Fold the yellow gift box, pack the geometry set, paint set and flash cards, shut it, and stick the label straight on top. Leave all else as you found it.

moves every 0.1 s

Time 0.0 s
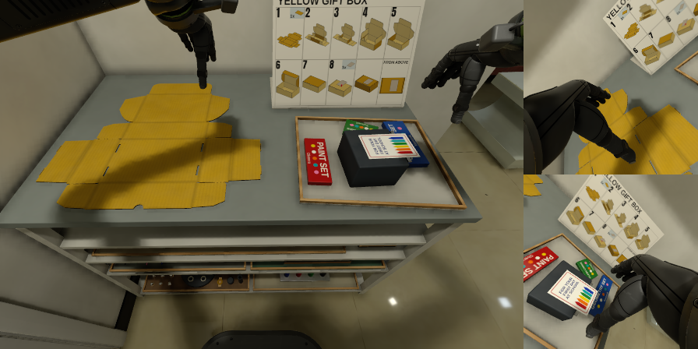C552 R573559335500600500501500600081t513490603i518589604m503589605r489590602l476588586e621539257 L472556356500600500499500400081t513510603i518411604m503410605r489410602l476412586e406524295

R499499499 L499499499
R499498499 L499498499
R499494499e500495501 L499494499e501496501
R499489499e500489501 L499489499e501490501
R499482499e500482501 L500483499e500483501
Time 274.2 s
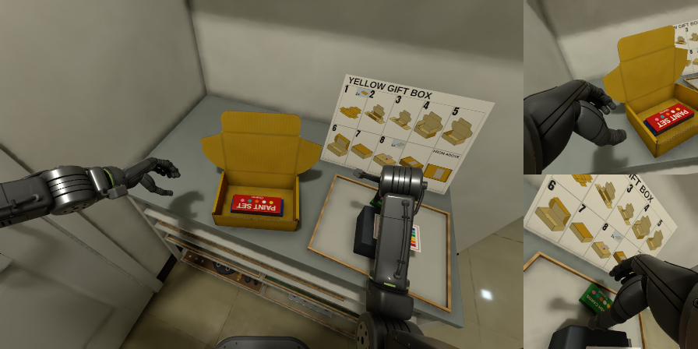C552 R585636343507599509565488575072t513497605i518581605m504582605r490582602l477581589e552627253 L443617335554584509486519403036t513485605i518437605m503437605r490436602l477434592e371555257

R557525504492513507500
R541531503491510508500
R524524501493506506500
R510511500
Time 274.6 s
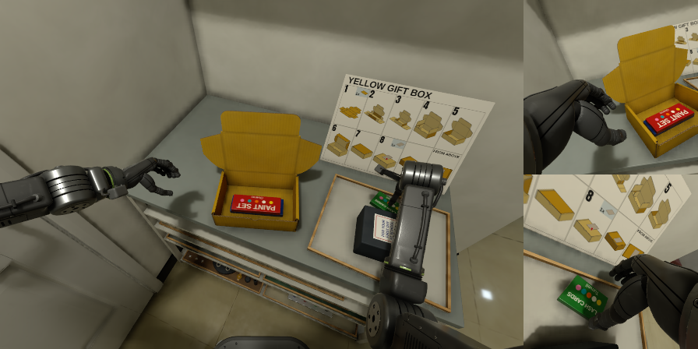C552 R597644344500600500573500568072t513497605i518581605m504582605r490582602l477581589e557624260 L443617335554584509486519403036t513485605i518437605m503437605r490436602l477434592e370555256

hold
hold
hold
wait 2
R501500500
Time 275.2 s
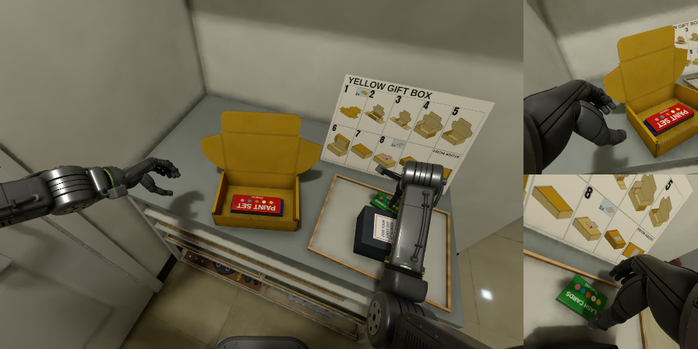C552 R598645344500600500574501568072t513497605i518581605m504582605r490582602l477581589e558624260 L443617335554584509486519403036t513485605i518437605m503437605r490436602l477434592e371555256

hold
R502500500
hold
R501500499
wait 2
R501510499500499500500
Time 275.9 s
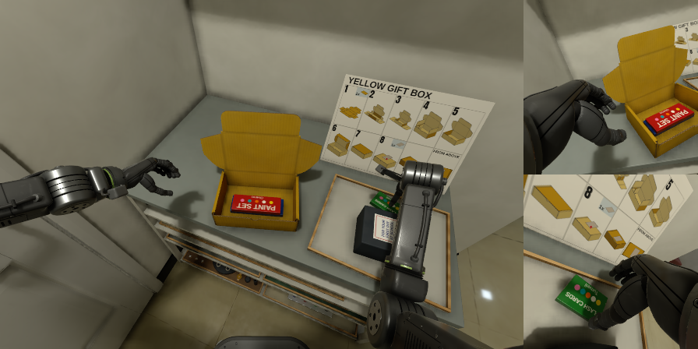C552 R598645344500600500574501568072t513497605i518581605m504582605r490582602l477581589e558624260 L443617335554584509486519403036t513485605i518437605m503437605r490436602l477434592e371555257

R501521499500498500500
R502530498
R502532498501498500500
R501529498
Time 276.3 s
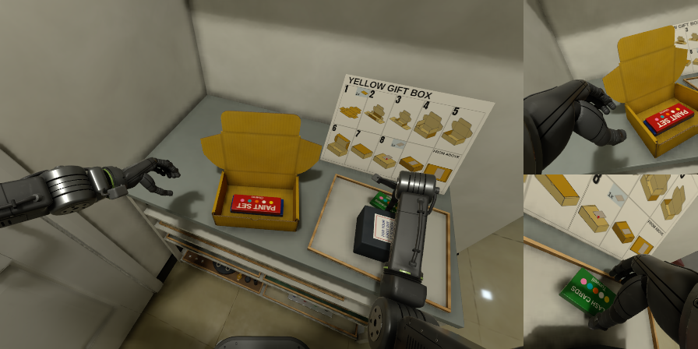C552 R598655344500600500572500569072t513497605i518581605m504582605r490582602l477581589e558625258 L443617335554584509486519403036t513485605i518437605m503437605r490436602l477434592e371555256

R500525499
R500519499e507501496
R500514499e510500496
R501508499
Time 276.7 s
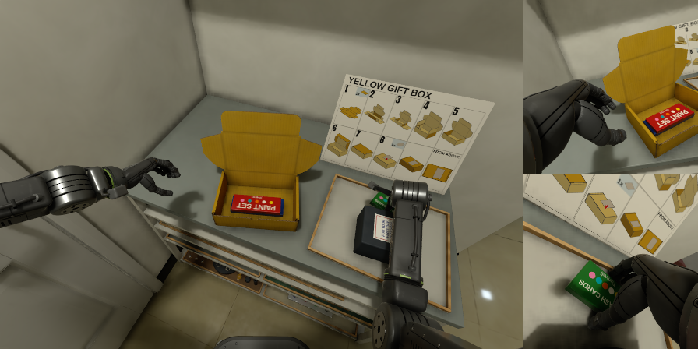C552 R598661344500600500572500569072t513497605i518581605m504582605r490582602l477581589e559625256 L443617335554584509486519403036t513485605i518437605m503437605r490436602l477434592e371555257

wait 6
R500499499
hold
R500499499
hold
R501499499
hold
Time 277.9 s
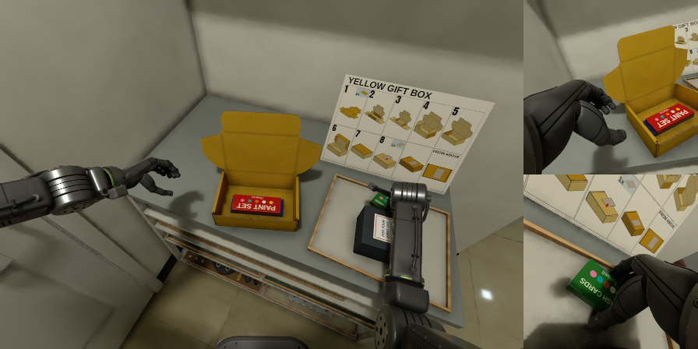C552 R598662344500600500572500570072t513497605i518581605m504582605r490582602l477581589e560625255 L443617335554584509486519403036t513485605i518437605m503437605r490436602l477434592e371555257

Rt499503500i500496500m500497500r500497500l500497501
Rt499505500i500494500m500495500r500495500l500495502
Rr500495500l500495502
Rt500504500i500494500m500495500r500495500l500495501
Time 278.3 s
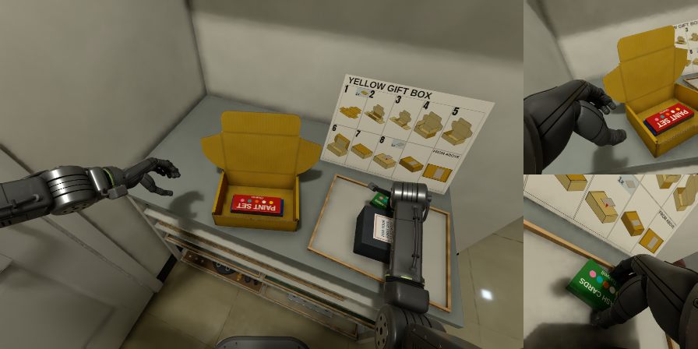C552 R598661344500600500572500569063t512502605i518576605m504578605r490578602l477575592e560625255 L443617335554584509486519403036t513485605i518437605m503437605r490436602l477434592e371555257

Rt500504500i500494500m500495500r500495500l500495500
Rt500504500i500494500m500495500r500495500
Rt500504500i500499500m500495500r500495500l499497500
Rt500499500m500495500r500495500l499495500
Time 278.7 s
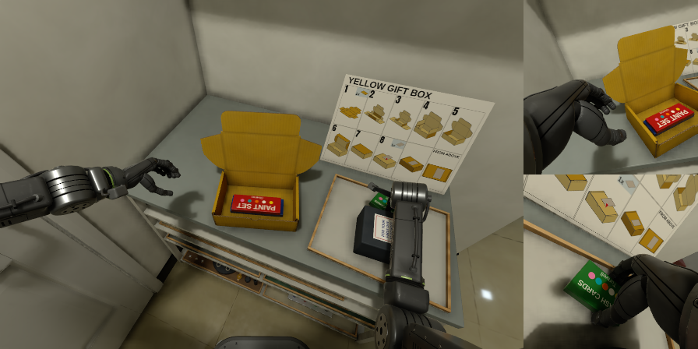C552 R598661344500600500572500569056t512504605i518572605m504572605r490572602l477570592e560625255 L443617335554584509486519403036t513485605i518437605m503437605r490436602l477434592e371555257

Rt500501500i500499500m499500500r500494500l500498500
Rt500510500i500495500m500499500r500499500
Rt501520499i500491500m500498500r500499500
Rt501524498i499488499m500495499r500497500
